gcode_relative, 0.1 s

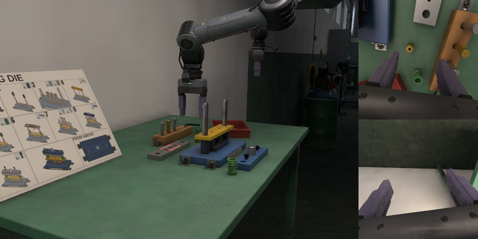R 245 -306 1067, 0 0 -100, 0 100 0, 94. L 428 405 957, 0 1 -100, 98 -21 0, 66. Base. Camera 139 1605 1160, 27 -95 -18, -96 -27 0

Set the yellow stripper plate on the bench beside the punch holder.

T2 G91 G1 X-7.5 Y20.5 Z1.5
